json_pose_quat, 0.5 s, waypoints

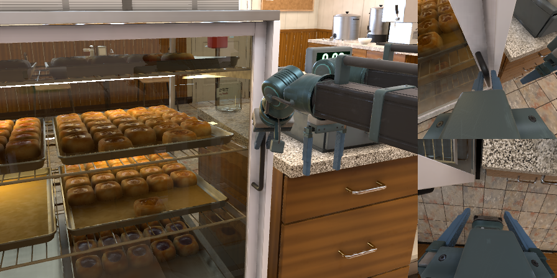R 761 59 931, 0 0 -100, 0 -100 0, 80. L 799 208 1000, 67 -22 -71, -31 -95 0, 17. Camera 12 671 1312, 88 -36 -31, -38 -92 0
{"right": {"position": [0.761, 0.059, 0.931], "rotation": [0.000, 1.000, 0.000, -0.001], "gripper": 0.080}, "left": {"position": [0.799, 0.208, 1.000], "rotation": [0.061, 0.913, -0.146, 0.377], "gripper": 0.017}}

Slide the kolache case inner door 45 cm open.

{"right": {"position": [0.761, 0.058, 0.931], "rotation": [0.000, 1.000, 0.000, 0.000]}, "left": {"position": [0.799, 0.227, 1.000], "gripper": 0.000}}
